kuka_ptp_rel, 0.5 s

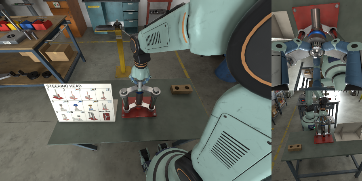R joints -12 4 110 -2 57 150, 391 82 287, -1 0 -100, -73 -69 0, 30, tips 0 -23 132, 20 11 132, -19 12 132. Torso joints 255. Base. Camera 45 192 734, 57 -14 -81, -24 -97 0

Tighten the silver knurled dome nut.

PTP_REL {A1 0.08, A2 0.06, A3 -0.05, A4 0.18, A5 0.05, A6 12.76}
GRIP(38.3)
SET_thumb({thumb_x 0.0, thumb_y -11.4, thumb_z 3.2})
SET_index({index_x 13.0, index_y 7.3, index_z 6.2})
SET_middle({middle_x -12.2, middle_y 8.2, middle_z 6.3})
